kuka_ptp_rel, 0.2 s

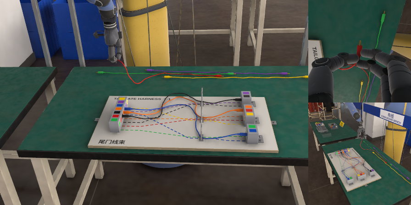R joints 57 92 -108 136 -51 -27 -14, 233 -475 130, -9 8 -99, -71 70 12, 0, tips 0 -13 159, 15 11 160, -15 3 160. Torso joints 941. Base. Camera 1666 -1317 882, -68 51 -52, 62 78 -6

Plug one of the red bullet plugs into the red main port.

PTP_REL {A1 2.29, A2 -2.97, A3 3.94, A4 -0.43, A5 -5.97, A6 4.10, A7 4.71}
GRIP(0.4)
SET_thumb({thumb_x 0.0, thumb_y -4.0, thumb_z 3.1})
SET_index({index_x 0.0, index_y 2.9, index_z 3.0})
SET_middle({middle_x 0.0, middle_y 3.9, middle_z 3.0})
